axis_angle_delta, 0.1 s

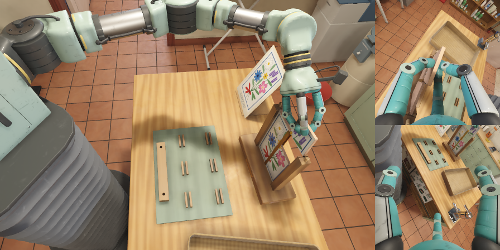R 329 -236 373, 24 80 -55, 96 -27 3, 142, tips 0 -82 147, 71 41 147, -71 41 147. L 682 397 321, 52 -56 -64, -6 -78 63, 2, tips 0 7 146, 12 -7 146, -6 -2 144. Base. Camera 565 -2 802, -25 48 -84, 88 48 1

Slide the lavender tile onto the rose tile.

right position: 0.0 0.0 0.0
left position: 0.1 -0.1 -0.5; rotation: 0.69 0.72 0.00 1.8; gripper: 0.1; thumb: 0.0 -1.2 -0.6; index: -2.0 1.2 -1.4; middle: 1.6 0.8 -1.0
base: 0.0 0.0 0.0
